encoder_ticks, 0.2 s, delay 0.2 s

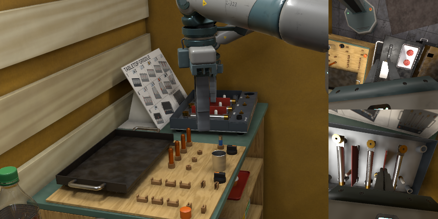R joints 58 94 -80 91 -89 68 16, 391 -715 927, 0 0 -100, -31 -95 0, 2. L joints 113 56 -98 110 106 -97 54, 542 327 1199, 0 0 -100, 0 100 0, 28. Torso joints 795. Base. Camera 629 1234 1528, -1 -95 -31, -100 3 -6
2712,3112,1134,3089,1037,2823,2227,2,3336,2688,937,3297,3252,947,2658,28,795,0,0,2048

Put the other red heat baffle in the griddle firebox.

2705,3108,1128,3085,1038,2809,2226,0,3336,2687,937,3297,3252,947,2658,28,795,0,0,2048
